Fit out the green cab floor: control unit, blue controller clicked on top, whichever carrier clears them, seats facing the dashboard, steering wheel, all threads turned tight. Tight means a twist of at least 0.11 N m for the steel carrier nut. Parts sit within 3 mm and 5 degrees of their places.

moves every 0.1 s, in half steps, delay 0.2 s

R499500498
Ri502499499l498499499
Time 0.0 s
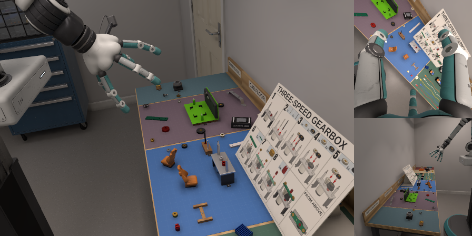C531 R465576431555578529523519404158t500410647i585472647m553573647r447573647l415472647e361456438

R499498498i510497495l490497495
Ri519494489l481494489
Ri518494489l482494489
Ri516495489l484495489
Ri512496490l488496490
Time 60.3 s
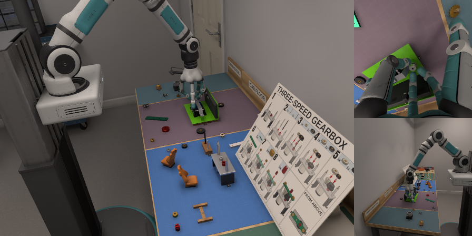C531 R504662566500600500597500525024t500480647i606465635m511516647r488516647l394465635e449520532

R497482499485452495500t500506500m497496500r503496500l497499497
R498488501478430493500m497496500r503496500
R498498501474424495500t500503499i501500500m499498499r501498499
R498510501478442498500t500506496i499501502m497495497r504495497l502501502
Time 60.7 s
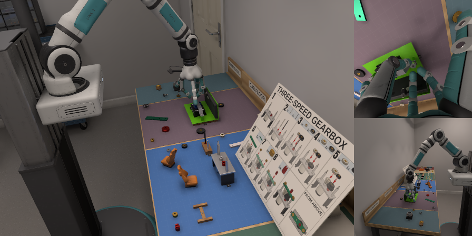C531 R504659566503600493588501547017t500484647i612463629m510513647r490514647l388463630e446519534

R497518499489472500500t500503500i500501500m498497500r502497500l500500501
R499516498499516496500t500503501m498497501r502497501
R499506496506566487500t500501502m501502501l499500499
R499506496509596484500t500503501i502499498m501502500r499501500
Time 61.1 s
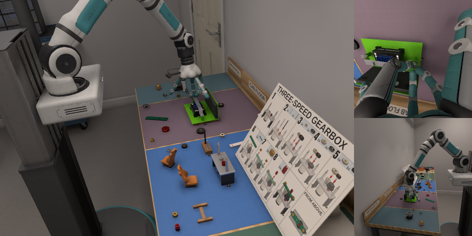C531 R505661566508598482572506570008t500490645i611465631m508510647r493510646l387463629e446521537

R499508498510606481500t500503501
R500508500512608480500t500503501
R502510499512608480500t500499500m498498499r501499499
R504510500512608480500t500504496i501500499m495493496r505494496l499499499
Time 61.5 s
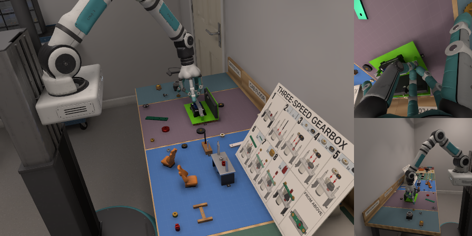C531 R504660565508598482600492503008t500494646i610464632m509513647r492511646l390464632e446521537

R506510500509608479500t500510493i497501502m492489493r508489493l502500502
R506510498509608479500t500513492i494502505m492489492r508489493l505501504
R505508496510608481500i494502505r508490493l507502506
R504508494512608480500t500512492i496501503l506502505
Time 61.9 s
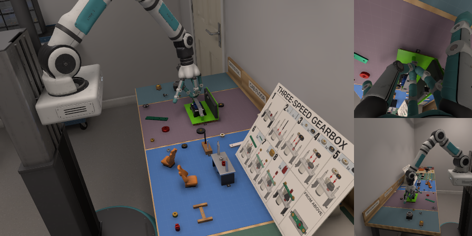C531 R504661566508598482577483439003t500494644i608465634m507509645r493508645l391464633e446522537

R504508494509608479500i497500502l506502505
R504508494509610479500i498500501
R503506492509592484500t500511493i501500499r508491493l502501501
R502496493505552490500t500505496i504499497m496496497r505495496l496499497
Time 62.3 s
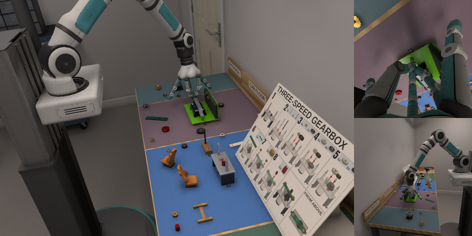C531 R504661566508598483498483402002t500494645i599468641m506508644r493508645l399467639e446521537

R502490493499502498500t500497500i512496491m501503502r501500500l490497492
R502490495495446508500t500493501i511496491m502505503r500504501l488496490
R500494496493410516500t500493502i509497493m502505503
R497498497492398518500
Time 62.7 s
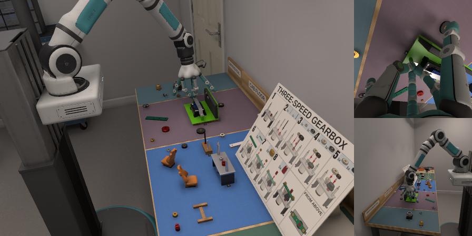C531 R505660566508598483485484402002t500492645i602467638m506506644r493507645l394465635e446521537

R497498499492394518500t500498501
R497498499490394519500i504499496
R499498498490394519500i504499496
R499498498492394518500
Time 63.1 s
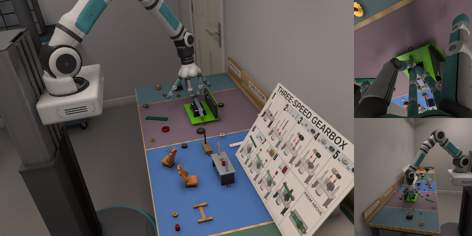C531 R505659566508598483559481421011t500486647i608465634m508510646r492511646l388463629e446521537

R499498498492396518500i505498495
R497498497492396518500
R497498499490394519500
R499498498490394519500i502499498
